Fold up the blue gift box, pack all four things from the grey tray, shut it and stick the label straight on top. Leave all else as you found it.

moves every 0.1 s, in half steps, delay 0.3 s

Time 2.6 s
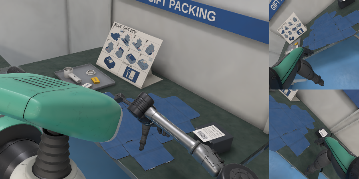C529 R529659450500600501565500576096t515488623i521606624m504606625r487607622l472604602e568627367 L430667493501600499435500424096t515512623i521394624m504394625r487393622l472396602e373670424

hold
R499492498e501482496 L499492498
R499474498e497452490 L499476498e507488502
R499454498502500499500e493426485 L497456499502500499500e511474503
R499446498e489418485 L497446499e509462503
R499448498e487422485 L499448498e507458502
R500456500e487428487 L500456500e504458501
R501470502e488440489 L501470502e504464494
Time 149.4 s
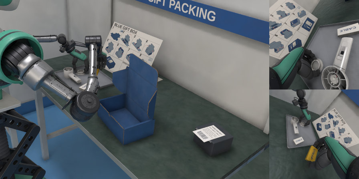C529 R464660580500600500507500600054t515512624i521581625m504582626r488576622l472577609e466649480 L436696650501600500400501498037t515482625i521429626m504429626r488431622l472429609e330645629

Li500509498m500506498r500502500l500502500
hold
hold
hold
L500458500
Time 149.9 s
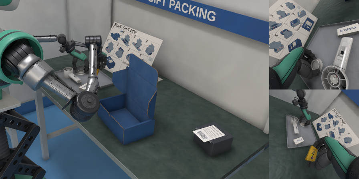C529 R464660580500600500507500600054t515512624i521581625m504582626r488576622l472577609e466649480 L435696650501600500400501498035t515479624i521429625m504428625r488434622l472432609e330645629

L500418500
L497398499e496460520
L492402496498498501500e493460519
L480404496498492501500
L462414491500488500500
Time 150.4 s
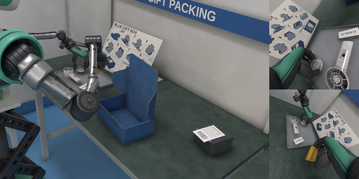C529 R464660580500600500507500600054t515512624i521581625m504582626r488576622l472577609e466649480 L436691650501600500400501498035t516479624i521429625m504429625r488436622l472433609e329643630

L439434486500486500500
L421454483500488500500
L410472481499488503500
L405484480499488503500
L405490480498486501500
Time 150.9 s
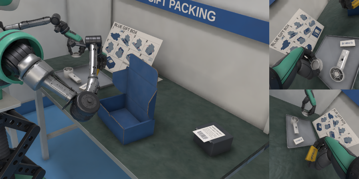C529 R464660580500600500507500600054t515512624i521581625m504582626r488576622l472577609e466649480 L428666648501600501400501490035t516479624i521429625m504429625r488436622l472433609e321634635

L403492481498486501500
L403494479499488503500
L409494479499490503500
L443496487500492500500
L479500494
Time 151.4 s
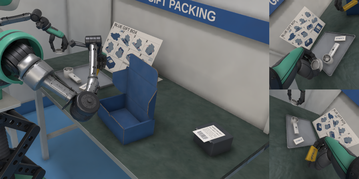C529 R464660580500600500507500600054t515512624i521581625m504582626r488576622l472577609e466649480 L406661643501600500402501479035t516479624i521429625m504429625r488436622l472433609e296630632

hold
hold
hold
hold
hold
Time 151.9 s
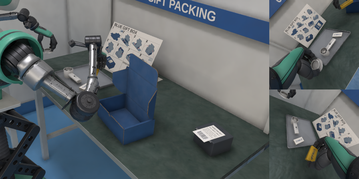C529 R464660580500600500507500600054t515512624i521581625m504582626r488576622l472577609e466649480 L391660640501600501404501472035t516479624i521429625m504429625r488436622l472433609e283624627

L498500501
hold
hold
hold
B496501500
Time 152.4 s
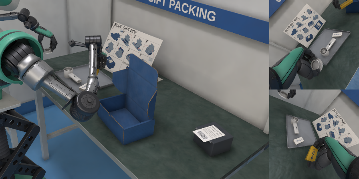C529 R464660580500600500507500600054t515512624i521581625m504582626r488576622l472577609e466649480 L391660640500600500404500473035t516479624i521429625m504429625r488436622l472433609e283624627

B484503500
B468506500
B456509500
B451510500
Lt499486497m501506499 B454509500
B464507500
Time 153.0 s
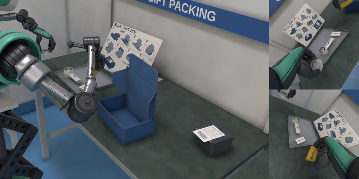C529 R461661577499600500507500600054t515512624i521581625m504582626r488576622l472577609e461649476 L387661637500600500404499473035t516479624i521429625m504429625r488436622l472433609e278624623

B481504500
B495498498
B501489493
B501479486
Lt502486497i499509498 B499470478
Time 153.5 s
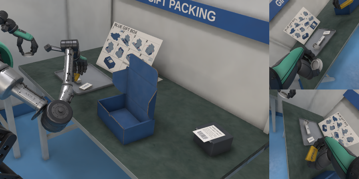C529 R442659562501600501507499600054t515512624i521581625m504582626r488576622l472577609e445649463 L369659622501600501404501473035t514479624i522429625m504428626r488436622l472433609e262624610

Rt500516498m501493498 B497461472
B496454467
B496448464
B497444460
B497441458
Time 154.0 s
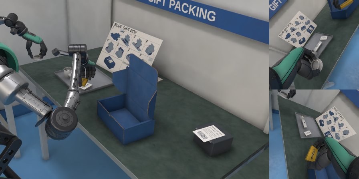C529 R453660551500600500512500599054t515512624i521581625m504582626r488576622l472577609e451649449 L382660615501600500403500477035t515479624i521429625m504428626r488436622l472433609e277624606

B496441458
B496443460
B496446462
B497451465
B498458469
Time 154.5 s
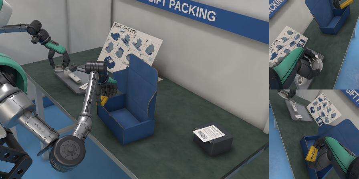C529 R482660509500600500528500596054t515512624i521581625m504582625r488576622l472577609e463649411 L422660583500600500400500493035t515479624i521429625m504428626r488436622l472433609e314624592

B499466475
B499475482
B499485490
hold
hold
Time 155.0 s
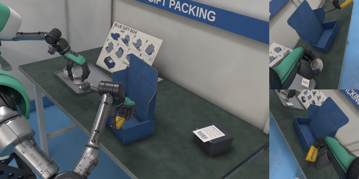C529 R499660473500600501539500592054t515512624i521581625m504582625r488576622l472577609e468649379 L449660554500600500400500505035t515479624i521429625m504428626r488436622l472433609e342624577

hold
hold
hold
hold
hold
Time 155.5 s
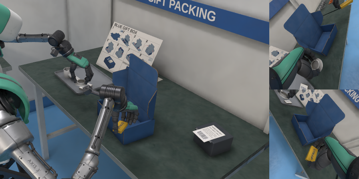C529 R500660469500600500541500591054t515512624i521581625m504582625r488576622l472577609e468649374 L452660550500600500400500507035t515479624i521429625m504428626r488436622l472433609e346624575

hold
Rt502516498
hold
hold
L513500489502512499500
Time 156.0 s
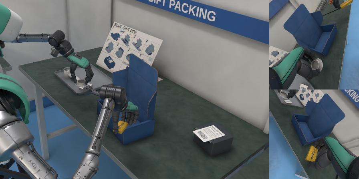C529 R501660468500600500541500591054t515512624i521581625m504582625r488576622l472577609e469649374 L452660550500600500400500507035t515479624i521429625m504428626r488436622l472433609e346624574

L534502476504526499500
L547502470505536496500
L550502467505538496500
L550502465505540496500
L550502465505540496500
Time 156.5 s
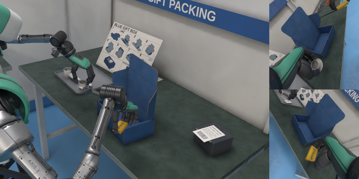C529 R500660468500600500541500591054t516512624i521581625m504581625r488576622l472577609e468649374 L455660548501600501401501516035t515479624i521429625m504428626r488436622l472433609e350626575

L548502468505538496500
L548502468505538496500
L548504468505538496500
L548502466505538496500
L548502466505538496500
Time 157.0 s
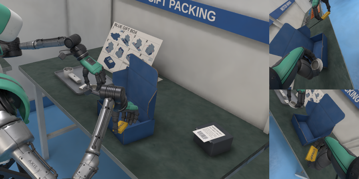C529 R501660468500600500541500591054t516512624i521581625m504581625r488576622l472577609e469649374 L468661539505600505413502550035t515479624i521429625m504428626r488436622l472433609e367633573

Rt500516498 L550502467507538496500
L559510462506530498500
L571518454504516499500
L564548456500506500500
L545578469499502498500e531522471
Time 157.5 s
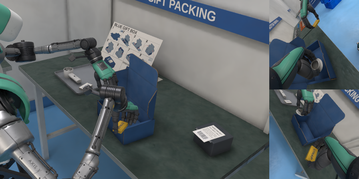C529 R501660468500600500541500591054t516512624i521581625m504581625r488576622l472577609e469649374 L482662530510599508436501577035t515479624i521429625m504428626r488436622l472433609e385635568

L522604484
L508610498t502486497m500507497
L498600501
L498578501
L498552501
